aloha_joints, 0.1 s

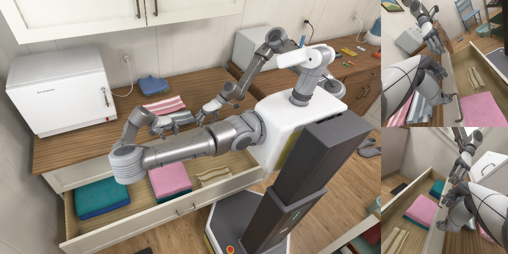R joints 102 27 -118 119 5 -17 94, 410 158 506, 1 12 -99, 6 99 12, 49, tips 13 18 134, 25 83 135, 7 84 135, -11 84 131. L joints -1 91 -23 107 -47 54 93, 409 379 506, 2 -13 -99, -18 98 -13, 49, tips 13 -18 134, 25 -83 136, 7 -83 135, -12 -84 132. Torso joints 677. Base. Camera -358 633 1375, 63 -31 -71, -42 -91 3
[-0.016, 1.591, -0.404, 1.875, -0.821, 0.938, 1.616, 0.47, 0.013, -0.018, 0.134, 0.025, -0.083, 0.136, 0.007, -0.083, 0.135, -0.012, -0.084, 0.132, 1.778, 0.474, -2.064, 2.076, 0.081, -0.300, 1.636, 0.47, 0.013, 0.018, 0.134, 0.025, 0.083, 0.135, 0.007, 0.084, 0.135, -0.011, 0.084, 0.131, 0.677, 0.000, 0.000, 0.000]

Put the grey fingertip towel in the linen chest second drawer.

[0.108, 1.541, -0.455, 1.770, -0.835, 1.015, 1.642, 0.47, 0.014, -0.018, 0.134, 0.025, -0.084, 0.136, 0.007, -0.083, 0.135, -0.012, -0.084, 0.132, 1.788, 0.463, -2.058, 1.964, 0.071, -0.186, 1.654, 0.47, 0.014, 0.018, 0.134, 0.025, 0.083, 0.135, 0.007, 0.083, 0.135, -0.011, 0.084, 0.131, 0.681, 0.000, 0.000, 0.000]
